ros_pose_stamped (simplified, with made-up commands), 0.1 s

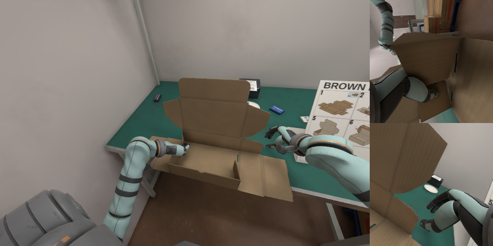R 597 8 860, 9 42 -90, 94 27 22, 26, tips 13 20 104, 18 59 105, 4 59 105. L 442 301 820, 75 20 -63, -27 96 -2, 0, tips 12 -35 103, 17 -44 106, 1 -43 103. Base. Head 34 35. Camera 166 49 1312, 56 45 -69, 54 -83 -11
right_pose: {position: {x: 0.5968, y: 0.0080, z: 0.8605}, orientation: {x: -0.569, y: -0.791, z: -0.205, w: 0.087}}
right_gripper: {position: 0.0263}
right_thumb: {thumb_x: 0.0126, thumb_y: 0.0197, thumb_z: 0.1043}
right_index: {index_x: 0.0175, index_y: 0.0586, index_z: 0.1053}
right_middle: {middle_x: 0.0036, middle_y: 0.0585, middle_z: 0.1050}
left_pose: {position: {x: 0.4418, y: 0.3005, z: 0.8196}, orientation: {x: -0.127, y: 0.895, z: 0.049, w: 0.425}}
left_gripper: {position: 0.0000}
left_thumb: {thumb_x: 0.0120, thumb_y: -0.0350, thumb_z: 0.1034}
left_index: {index_x: 0.0175, index_y: -0.0445, index_z: 0.1060}
left_middle: {middle_x: 0.0014, middle_y: -0.0428, middle_z: 0.1034}
base: {forward: 0.0000, left: 0.0000, turn_left: 0.000}
head: {pan: 0.585, tilt: 0.603}

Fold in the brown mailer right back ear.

right_pose: {position: {x: 0.5974, y: 0.0080, z: 0.8599}, orientation: {x: -0.570, y: -0.791, z: -0.204, w: 0.088}}
right_gripper: {position: 0.0267}
right_thumb: {thumb_x: 0.0131, thumb_y: 0.0198, thumb_z: 0.1046}
right_index: {index_x: 0.0176, index_y: 0.0594, index_z: 0.1053}
right_middle: {middle_x: 0.0036, middle_y: 0.0590, middle_z: 0.1051}
left_pose: {position: {x: 0.4447, y: 0.3002, z: 0.8156}, orientation: {x: -0.124, y: 0.897, z: 0.045, w: 0.422}}
left_thumb: {thumb_x: 0.0178, thumb_y: -0.0719, thumb_z: 0.0781}
left_index: {index_x: 0.0144, index_y: -0.0150, index_z: 0.0880}
left_middle: {middle_x: 0.0043, middle_y: -0.0308, middle_z: 0.0964}
head: {pan: 0.584, tilt: 0.603}
